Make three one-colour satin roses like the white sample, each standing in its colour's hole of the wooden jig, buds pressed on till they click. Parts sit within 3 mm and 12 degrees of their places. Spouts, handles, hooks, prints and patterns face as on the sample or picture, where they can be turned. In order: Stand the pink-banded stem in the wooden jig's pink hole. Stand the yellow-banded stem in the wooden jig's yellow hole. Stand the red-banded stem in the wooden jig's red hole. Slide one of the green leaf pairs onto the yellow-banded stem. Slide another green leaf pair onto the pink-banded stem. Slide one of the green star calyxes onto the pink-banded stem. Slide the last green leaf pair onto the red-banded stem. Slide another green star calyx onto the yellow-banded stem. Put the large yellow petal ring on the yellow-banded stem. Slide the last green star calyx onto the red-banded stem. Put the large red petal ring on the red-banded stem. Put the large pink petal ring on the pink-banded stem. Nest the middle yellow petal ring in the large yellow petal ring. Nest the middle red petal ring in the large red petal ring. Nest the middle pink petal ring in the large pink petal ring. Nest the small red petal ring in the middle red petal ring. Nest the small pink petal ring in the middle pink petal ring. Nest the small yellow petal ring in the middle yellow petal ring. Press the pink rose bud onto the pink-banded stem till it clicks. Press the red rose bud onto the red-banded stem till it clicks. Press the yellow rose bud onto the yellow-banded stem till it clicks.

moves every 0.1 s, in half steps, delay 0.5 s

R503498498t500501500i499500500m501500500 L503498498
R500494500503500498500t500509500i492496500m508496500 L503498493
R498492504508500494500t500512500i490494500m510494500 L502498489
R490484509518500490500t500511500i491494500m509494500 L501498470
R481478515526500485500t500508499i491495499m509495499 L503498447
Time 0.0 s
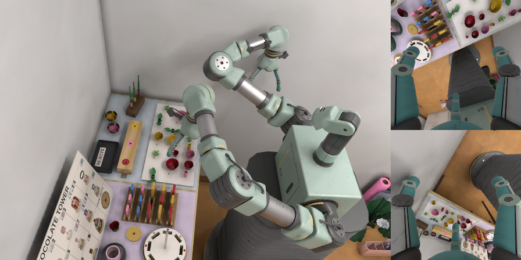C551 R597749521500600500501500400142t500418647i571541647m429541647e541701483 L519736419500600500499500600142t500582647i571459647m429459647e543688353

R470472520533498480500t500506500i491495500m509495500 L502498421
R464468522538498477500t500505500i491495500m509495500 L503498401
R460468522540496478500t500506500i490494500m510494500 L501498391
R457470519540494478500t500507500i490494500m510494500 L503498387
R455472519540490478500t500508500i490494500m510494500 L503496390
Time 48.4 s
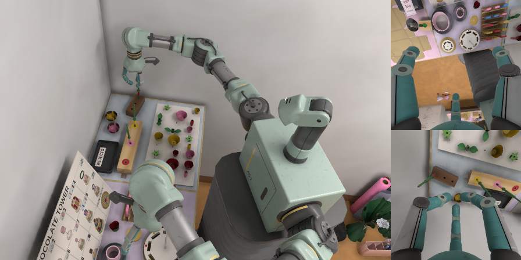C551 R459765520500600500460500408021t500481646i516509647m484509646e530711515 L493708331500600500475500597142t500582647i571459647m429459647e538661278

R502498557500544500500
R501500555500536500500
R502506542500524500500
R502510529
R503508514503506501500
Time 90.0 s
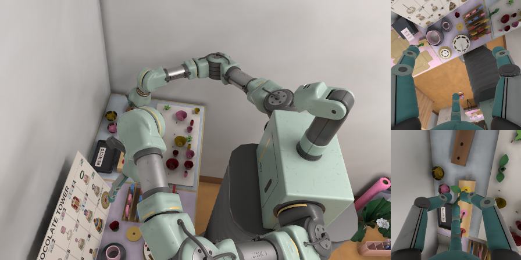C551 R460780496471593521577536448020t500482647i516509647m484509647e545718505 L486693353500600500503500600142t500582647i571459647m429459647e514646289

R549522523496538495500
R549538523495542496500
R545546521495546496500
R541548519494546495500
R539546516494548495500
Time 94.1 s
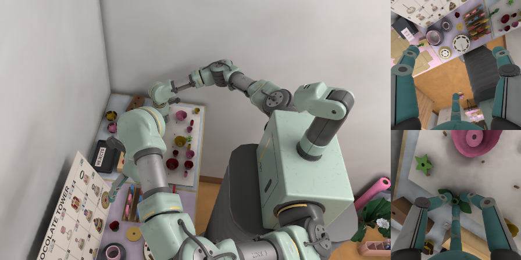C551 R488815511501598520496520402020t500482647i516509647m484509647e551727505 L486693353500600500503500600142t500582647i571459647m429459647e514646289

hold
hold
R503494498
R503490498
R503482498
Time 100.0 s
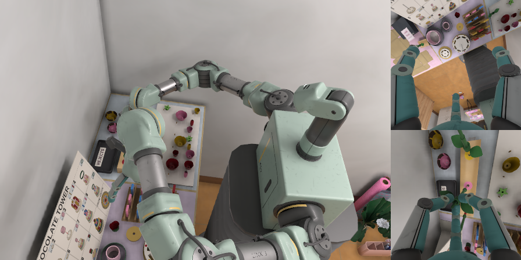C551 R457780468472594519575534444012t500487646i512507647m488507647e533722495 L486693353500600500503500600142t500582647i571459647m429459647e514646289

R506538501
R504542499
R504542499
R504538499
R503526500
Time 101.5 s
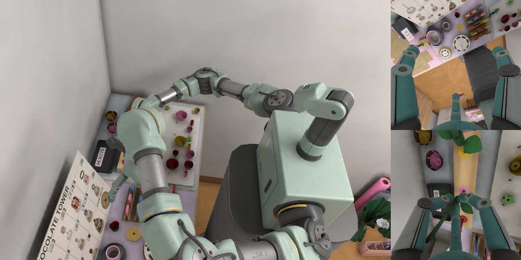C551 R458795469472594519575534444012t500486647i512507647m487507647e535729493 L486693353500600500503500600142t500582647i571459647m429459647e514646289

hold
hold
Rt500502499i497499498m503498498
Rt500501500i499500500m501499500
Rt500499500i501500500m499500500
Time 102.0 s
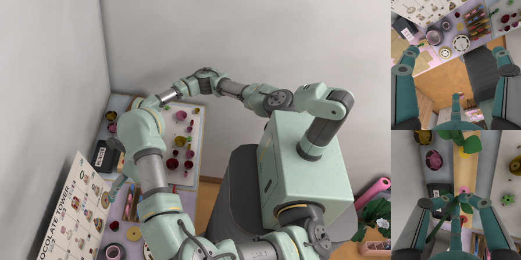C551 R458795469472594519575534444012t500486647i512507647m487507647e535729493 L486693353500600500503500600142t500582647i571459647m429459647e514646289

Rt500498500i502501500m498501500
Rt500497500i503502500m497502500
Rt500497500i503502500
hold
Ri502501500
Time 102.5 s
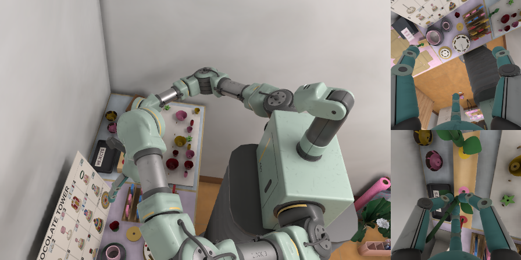C551 R458795470472594519575534444013t500486647i513507647m487507647e535729493 L486693353500600500503500600142t500582647i571459647m429459647e514646289

Ri501501500
R503492498m501500500
R502488496i499500500
R500476497
R500466497m500500499
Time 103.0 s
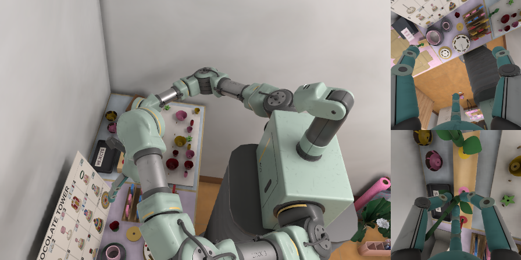C551 R458795470472594519575534444020t500482647i516509647m484509647e535729493 L486693353500600500503500600142t500582647i571459647m429459647e514646289

R500448497
R499436496
R498424494
R498420494
R499424496
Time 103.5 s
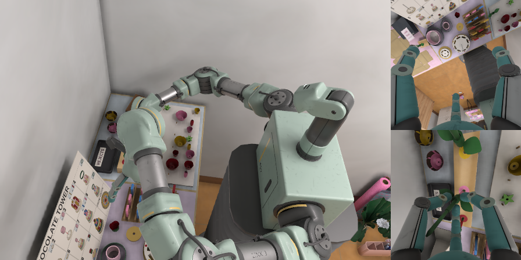C551 R458793469472594519575534444020t500482647i516509647m484509647e535728493 L486693353500600500503500600142t500582647i571459647m429459647e514646289

R500432497t500496499i503502499m497502500
R504440495t500491500i508505500m492504501
R508448494499500498500i508504500
R527464490498500494500m495503500
R547482486496500491500t500498500
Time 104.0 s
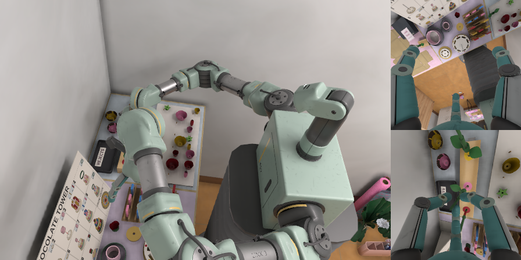C551 R457779469472594519575534444020t500482647i515509647m484509646e534722495 L486693353500600500503500600142t500582647i571459647m429459647e514646289

R566514481492498486500
R575542480488498484500
R582568480485498479500
R585582480485498476500
R580590481484496475500
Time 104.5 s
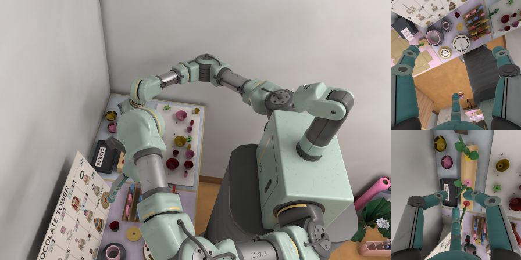C551 R460768467474595518576531443037t500473647i523513647m477513647e533715498 L486693353500600500503500600142t500582647i571459647m429459647e514646289

R573596481485496476500
R557594486486498481500
R543588488489498485500
R527570493493498490500
R516550495
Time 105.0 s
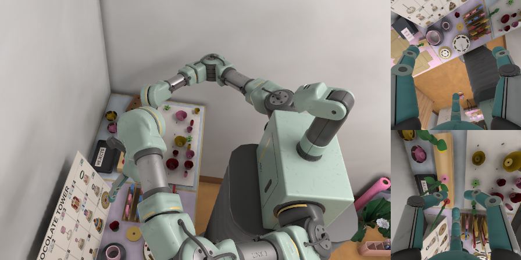C551 R478783463489599508581514442038t500473647i523513647m477513646e540720501 L486693353500600500503500600142t500582647i571459647m429459647e514646289

R506528498
R502514496
hold
hold
hold
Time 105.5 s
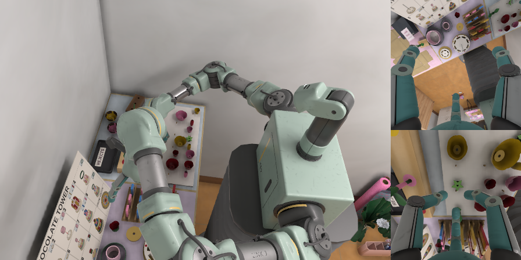C551 R487800461500600500582500443038t500473647i524513647m477513646e544727501 L486693353500600500503500600142t500582647i571459647m429459647e514646289

R503498500500498500500
R504500502500492500500
R506506505500480500500
R506508505500468500500
R505512506500460500500
R505512506500458500500
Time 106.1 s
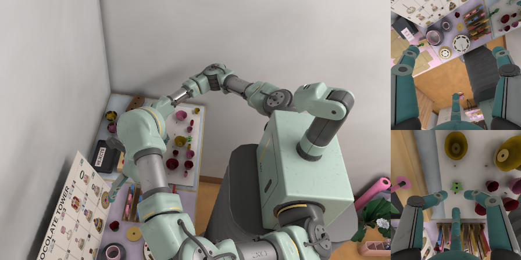C551 R487803461500600500582500443038t500473647i524513647m477513646e544729500 L486693353500600500503500600142t500582647i571459647m429459647e514646289

R508516507501458502500
R508518507501460502500
R506528505501472502500
R504534502
R503536498
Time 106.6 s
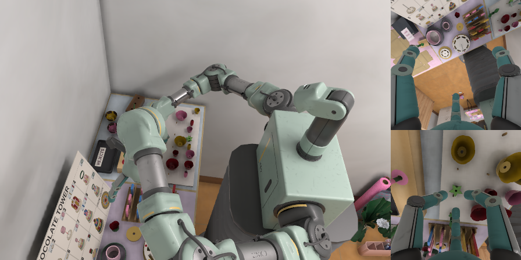C551 R487806462500600499593500464038t500473647i524513647m477513646e545730500 L486693353500600500503500600142t500582647i571459647m429459647e514646290

R502528499
R502518499
R502510499
hold
R502500496
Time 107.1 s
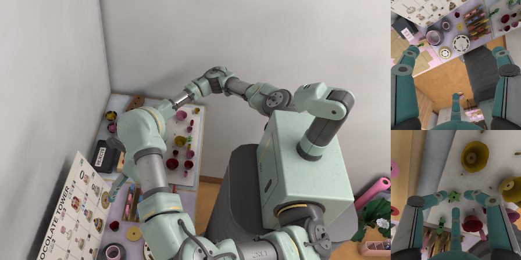C551 R488813464500600500598500482038t500473647i524513647m477513646e547733499 L486693353500600500503500600142t500582647i571459647m429459647e514646290

hold
hold
hold
hold
hold
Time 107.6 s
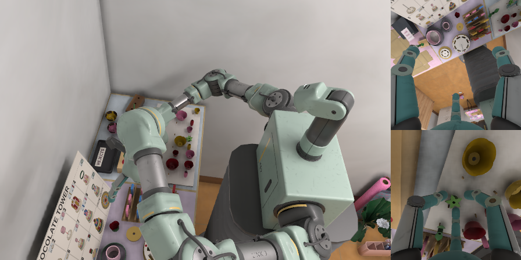C551 R488816464500600500598500482038t500473647i524513647m477513646e547735498 L486693353500600500503500600142t500582647i571459647m429459647e514646290

Rt500506500i495497500m504498500
hold
Ri495497500m504498500
Rt500506500i494497500m504498500
Rt500505500i495497500m504498500
Rt500506500i494497499m504497500
Rt500502499i495498498m503498499
Rt500503498i494497497m505497498
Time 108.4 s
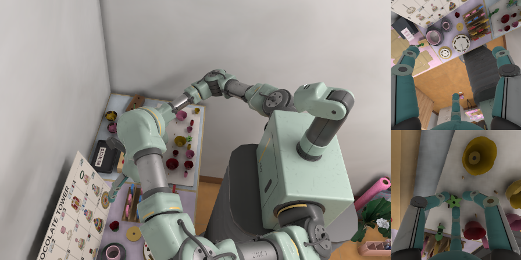C551 R488816464500600500598500481029t500478647i520511647m480512646e547735498 L486693353500600500503500600142t500582647i571459647m429459647e514646290

Rm505498497
hold
Ri496500498
Ri497502499
hold
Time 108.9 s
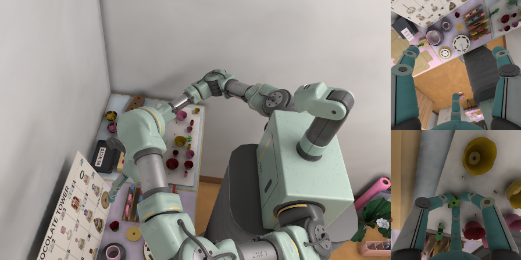C551 R488816464499600500598500481023t500482647i517509648m481511647e547735498 L486693353500600500503500600142t500582647i571459647m429459647e514646290

Rm505497498
R502494499t500501500
R502492499
R502486499
R503478498
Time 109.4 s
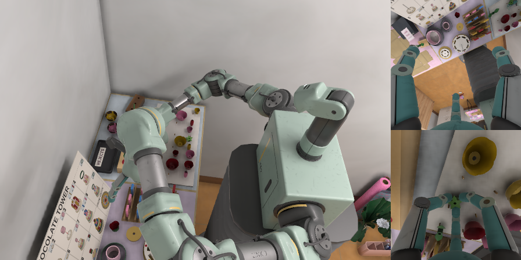C551 R488816464500600500598500481021t500483646i515507646m481511647e547735498 L486693353500600500503500600142t500582647i571459647m429459647e514646290

R502468499500502500500i497502499
R500458500500504500500
R493444500500508500500
R481430501502516499500
R465418503502526499500
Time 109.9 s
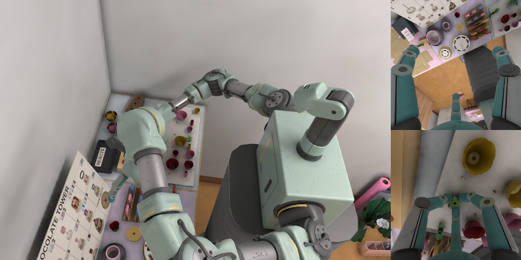C551 R488815464499600500598500481021t500483646i515508646m481511647e547734498 L486693353500600500503500600142t500582647i571459647m429459647e514646290

R454408504500534500500
R452412506500538500500
R459426505500534500500
R466442505500528500500
R471450504500524500500
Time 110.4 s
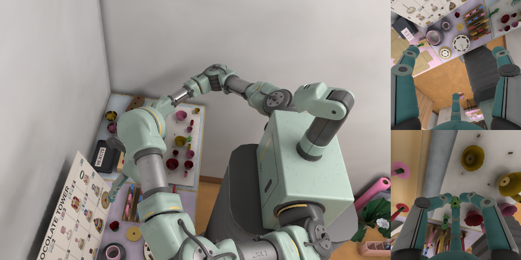C551 R486804464500600500597500475021t500483646i515508646m481511647e546730500 L486693353500600500503500600142t500582647i571459647m429459647e514646290

R471452504500524500500
R472452503500524500500
R471450504500524500500
R471450501500524500500
R465442503500528500500
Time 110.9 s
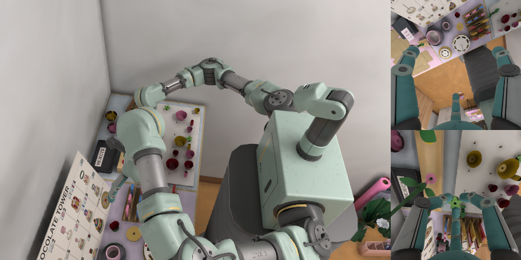C551 R476788466500600500588500452021t500483646i515508646m481511647e539722499 L486693353500600500503500600142t500582647i571459647m429459647e514646290

R455428506500532500500
R449418508501532502500
R449420505501528502500
R459438505500520500500
R472462503500510500500
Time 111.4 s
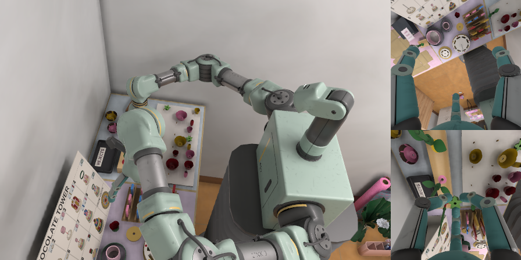C551 R469777467500600500576500435021t500483646i515508646m481511647e533715497 L486693353500600500503500600142t500582647i571459647m429459647e514646289

R487482502
R494494499
R499498498
hold
hold
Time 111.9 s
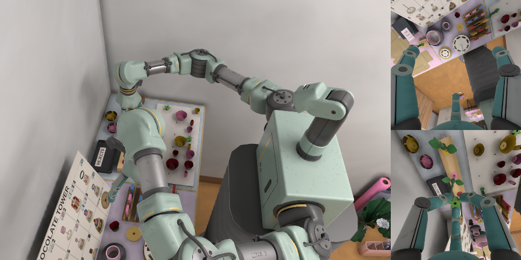C551 R459763469500600500563500422021t500483646i515508646m481511647e526708493 L486693353500600500503500600142t500582647i571459647m429459647e514646289

R503498498
hold
hold
hold
R503500498
R503504498
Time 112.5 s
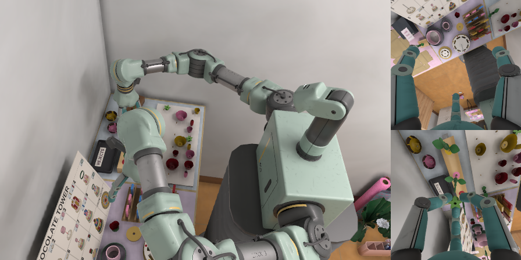C551 R457762469500600500562500422021t500483646i515508646m481511647e525707492 L486693353500600500503500600142t500582647i571459647m429459647e514646289

R503514498500498500500
R500524497500496500500
R500530497500494500500
R500530497
R502522499
R502512499
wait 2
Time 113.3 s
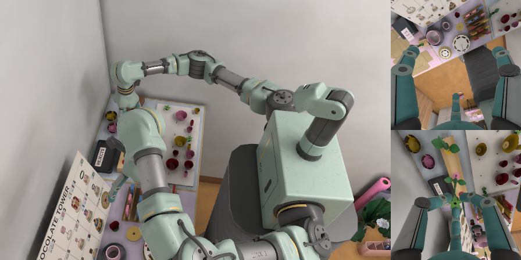C551 R457765469500600500563500422021t500483646i515508646m481511647e525708492 L486693353500600500503500600142t500582647i571459647m429459647e514646289

hold
R503498498
R502502496
R503512498
R503520498
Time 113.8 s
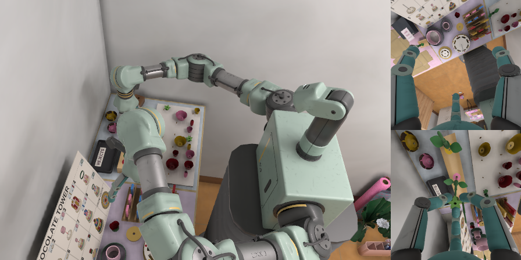C551 R457770469500600500565500424021t500483646i515508646m481511647e525711491 L486693353500600500503500600142t500582647i571459647m429459647e514646289

R504528499
R504534499
R507536500
R506534501
R504524499
R503514498
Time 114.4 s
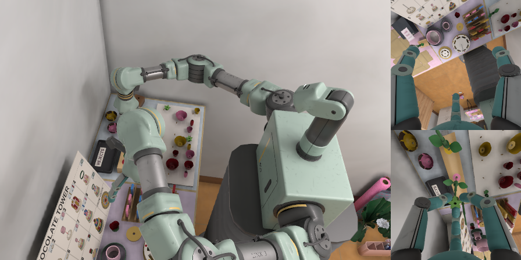C551 R457772469500600500565500424021t500483646i515508646m481511647e525713490 L486693353500600500503500600142t500582647i571459647m429459647e514646289

R503504498
hold
hold
hold
Ri499500500m503499499
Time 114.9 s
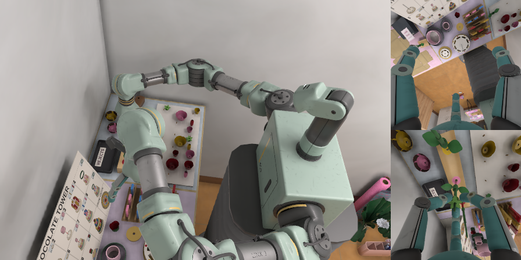C551 R457781469500600500565500424021t500483646i515508646m481511647e526717490 L486693353500600500503500600142t500582647i571459647m429459647e514646289

Rt500499500i499500500m501500500
Rt500498500i501501500m499501500
Rt500497500i502502500m497501500
Rt500496500i504503500m497502500
Rt500492500i507504500m494503500
Rm497502499
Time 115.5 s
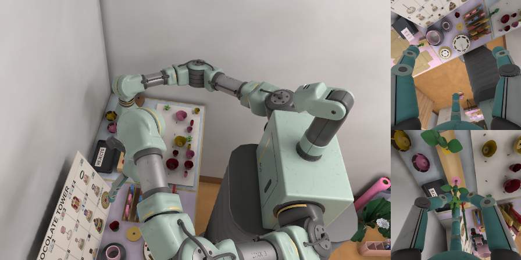C551 R458781469500600500565500424021t500483646i515508646m481511647e526717490 L486693353500600500503500600142t500582647i571459647m429459647e514646289

Ri504503500m499500499
Rm501499500
Rt500499500
Ri501500500
R503492498
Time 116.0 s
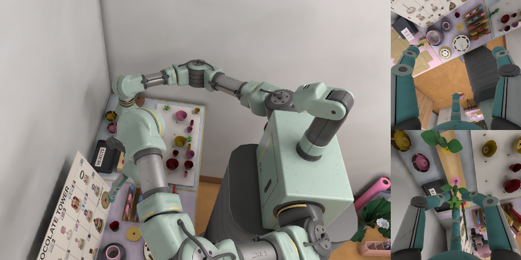C551 R458781469500600500565500424033t500477646i520511646m476514647e526717490 L486693353500600500503500600142t500582647i571459647m429459647e514646289

R502484496
R500472497
R499460496
R499452496
R502448493500502500500t500508501i494497501m508496500
R504446492502506499500t500511501i490495501m510494500
R511450485500514497500t500504500i497499500m503499499
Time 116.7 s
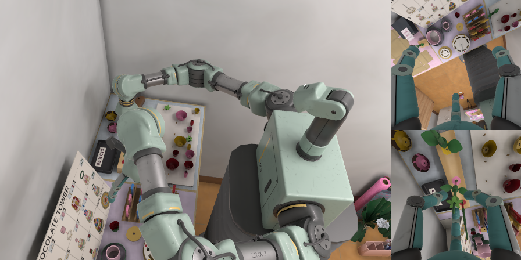C551 R457780469500600500565500424038t500473646i523513646m476513647e526716490 L486693353500600500503500600142t500582647i571459647m429459647e514646289

R520458470500524497500t500505498i494497498m506496498
R532472459499532496500t500503499i497498499m503498499
R539488452499540496500t500505499i495497499m504497499
R541504450501544494500i496498499m503498499
R539514452501546494500t500502499i497498499
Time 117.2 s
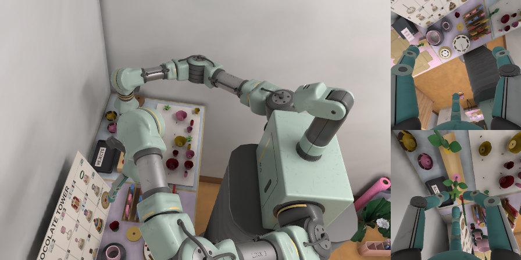C551 R457771469500600500564500423027t500479647i520511647m481511647e525712491 L486693353500600500503500600142t500582647i571459647m429459647e514646289

R536518454498546494500t500502499m502499499
R534522458498546494500t500499501i501500501m499501501
R533522461498546494500t500501500i499499500m501500500
R532522462498546494500
R530520463496546495500t500499501i501501501m499501501
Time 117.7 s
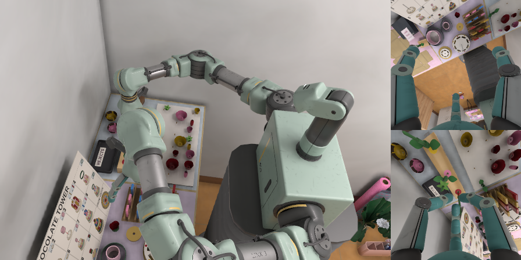C551 R463767461503600500543498410014t500485646i513508646m487507645e525708492 L486693353500600500503500600142t500582647i571459647m429459647e514646289

R530520463496546495500
R531520465496544495500
R531522465496544495500
R530524466496546498500
R530526466496546498500
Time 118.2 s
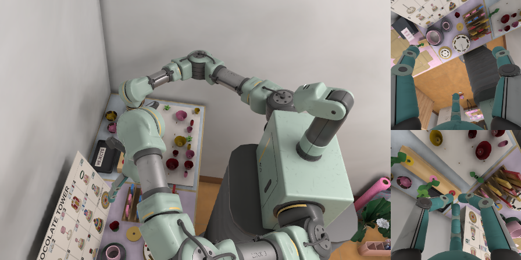C551 R470772452507600497509497400011t500486646i512506645m488507645e526709492 L486693353500600500503500600142t500582647i571459647m429459647e514646289

R528528467495546496500
R528528467495544496500
R526534468495546496500
R528538470496546498500
R526546471496546498500
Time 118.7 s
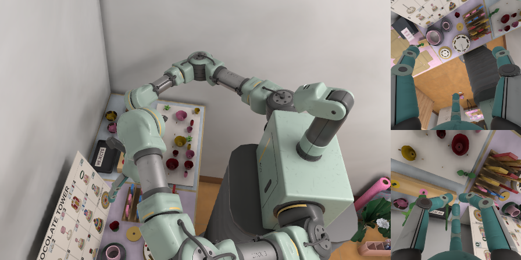C551 R476777444508599492475494403014t500485647i513508647m487508646e527711493 L486693353500600500503500600142t500582647i571459647m429459647e514646289

R525552474494546499500
R521558477494544499500
R517562483494540499500
R512558489497532500500
R507550492497520500500
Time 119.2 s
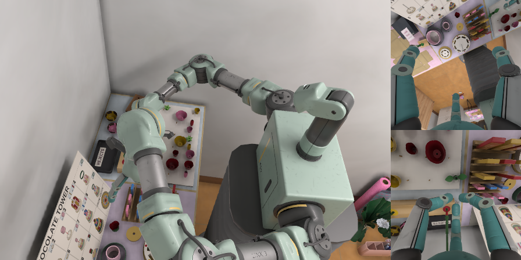C551 R482785437507599486443492418015t500485647i513508647m487508646e529715494 L486693353500600500503500600142t500582647i571459647m429459647e514646289

R504534495498510501500
R503520498
R503508498
hold
hold
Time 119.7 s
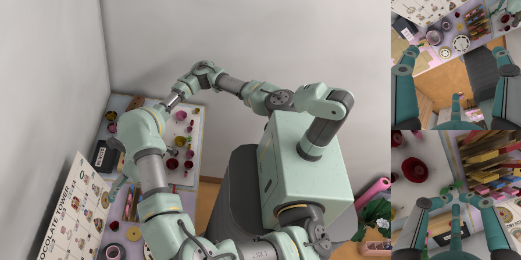C551 R486799433502598481419491442015t500485647i513508647m487508646e532724493 L486693353500600500503500600142t500582647i571459647m429459647e514646289

hold
R502500499t500497500i503501500m498501500
R503506500
R504522502t500498500i502501500
R505536504
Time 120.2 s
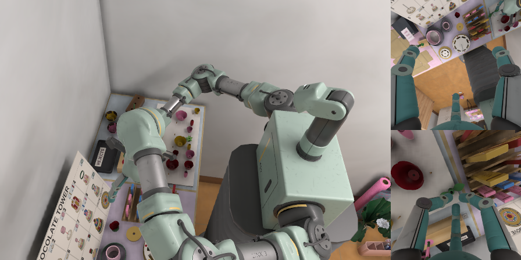C551 R486803432501598480417490445015t500485647i513508647m487508646e533726493 L486693353500600500503500600142t500582647i571459647m429459647e514646289

R505546504
R504544502500502500500
R503536500
R502526499
R502516499
R503508498
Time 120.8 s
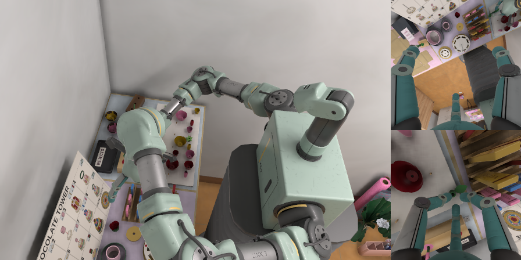C551 R486808433501598480417490445019t500482647i515509647m485509646e533727492 L486693353500600500503500600142t500582647i571459647m429459647e514646289

R502502499
hold
hold
Rt500505500i496498500m503498500
Rt500506500
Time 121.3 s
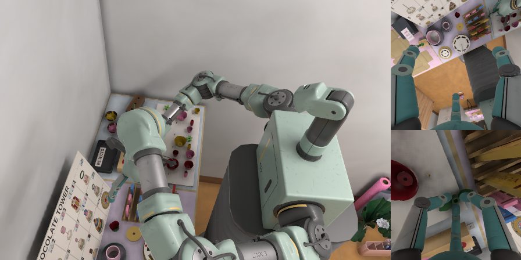C551 R487815433501598480417490445019t500482647i515509647m485509646e534732490 L486693353500600500503500600142t500582647i571459647m429459647e514646289

Rt500506500i496498500m504498500
Ri501500500m504498500
Rt500503499i497498499m501499500
Rt500504497i494497497m504497497
hold
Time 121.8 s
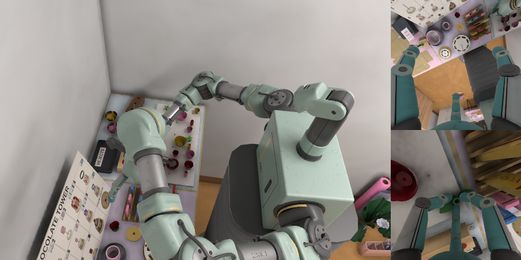C551 R486816433501598480417490445016t500484647i514508647m486508646e534732490 L486693353500600500503500600142t500582647i571459647m429459647e514646289

Rt500504498
hold
hold
R503494498
R503492498
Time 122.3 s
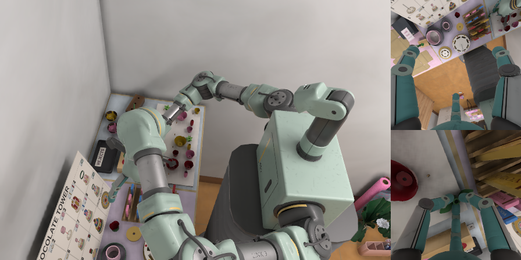C551 R486815433501598480417490445012t500487647i513508647m488507646e534732490 L486693353500600500503500600142t500582647i571459647m429459647e514646289

R502484499
R502478499i496496498m504499499
R502468499500498500500
R500458500500496500500
R497446502500490500500
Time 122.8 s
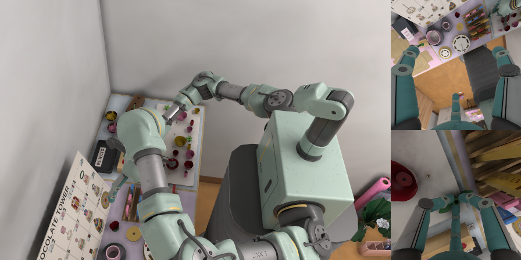C551 R487815433501598480417490445012t500487647i512508647m488507646e534732490 L486693353500600500503500600142t500582647i571459647m429459647e514646289

R492436503498484501500
R485424503497474500500
R482416506496466501500
R478410507496460501500
R475412511494458499500
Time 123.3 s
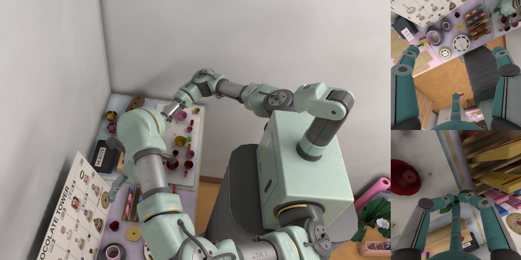C551 R486810433502598480418490444012t500487647i513507647m488508646e534730491 L486693353500600500503500600142t500582647i571459647m429459647e514646289

R471416511496456498500
R468420511496456498500
R464424512496456498500
R461428514496456498500
R451432518496456498500
